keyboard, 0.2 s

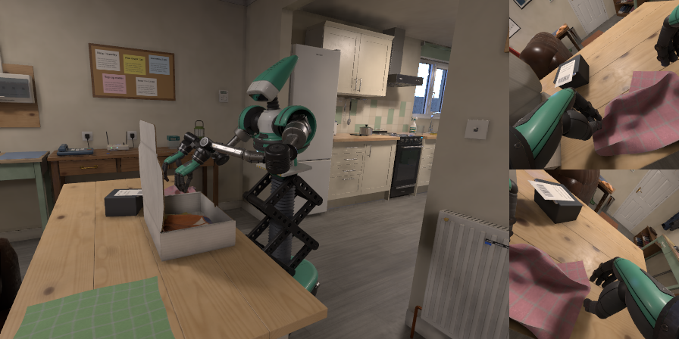R -397 346 1357, 1 100 -5, -88 -1 -47, 36, tips 15 21 124, 21 72 126, 4 72 125, -12 73 121, -28 74 109. L -300 348 1190, -4 99 10, 89 -1 46, 0, tips 15 -38 125, 21 -51 126, 4 -50 125, -13 -47 122, -28 -49 110. Base. Camera 1205, 1 21 98, 100 -3 0

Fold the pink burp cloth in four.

R> d1 f12 x4 thumb 1 4 0 index 0 -3 0 middle 0 -1 0 little 0 -1 0
